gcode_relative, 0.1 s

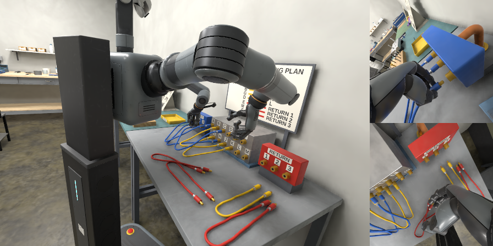R 306 -369 1056, 10 86 -50, -7 -49 -87, 48, tips 17 15 124, 26 79 125, 6 79 125, -13 40 66. L 566 -10 903, -9 -8 -99, -42 -90 11, 9, tips 18 -35 123, 25 -62 125, 6 -59 124, -14 -43 56. Base. Camera -394 -630 1279, 77 56 -30, 61 -79 8

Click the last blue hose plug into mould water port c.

T1 G91 G1 X0.0 Y0.0 Z0.0 A0.0 B0.0 C0.0 S47.9
T2 G91 G1 X2.7 Y-1.3 Z0.3 A0.0 B0.0 C0.0 S0.4
